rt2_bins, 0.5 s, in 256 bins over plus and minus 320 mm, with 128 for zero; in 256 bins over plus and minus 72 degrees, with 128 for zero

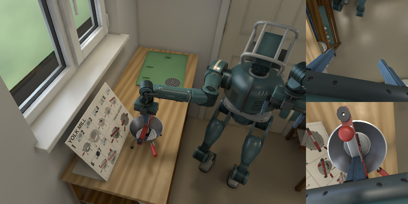R 525 -373 178, 1 -1 -100, -27 96 -1, 0. L 384 159 401, 0 0 -100, 0 100 0, 110. Base. Camera 1150 95 1054, -60 -41 -69, -57 82 0

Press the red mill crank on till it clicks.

0 128 128 136 128 128 128 255 128 128 128 128 128 128 0 128 128 128
